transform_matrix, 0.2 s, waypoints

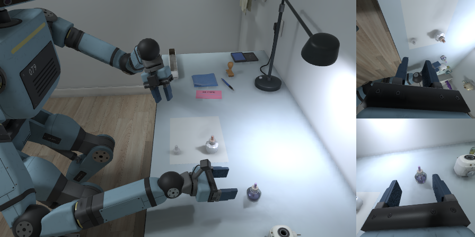R 791 -416 80, 97 15 -17, 15 -99 0, 72. L 596 -125 206, 24 -29 -93, 93 -21 31, 34. Camera 664 -948 739, -2 79 -61, 100 -1 -4
right matrix: 0.172 0.150 0.974 0.791 0.027 -0.989 0.147 -0.416 0.985 0.001 -0.174 0.080; gripper: 0.072
left matrix: 0.286 0.928 0.239 0.596 0.934 -0.214 -0.286 -0.125 -0.214 0.305 -0.928 0.206; gripper: 0.034

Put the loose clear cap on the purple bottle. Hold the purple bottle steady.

right matrix: 0.156 0.140 0.978 0.810 0.026 -0.990 0.138 -0.424 0.987 0.004 -0.158 0.072
left matrix: 0.025 0.988 0.155 0.610 0.983 0.004 -0.183 -0.152 -0.181 0.157 -0.971 0.180
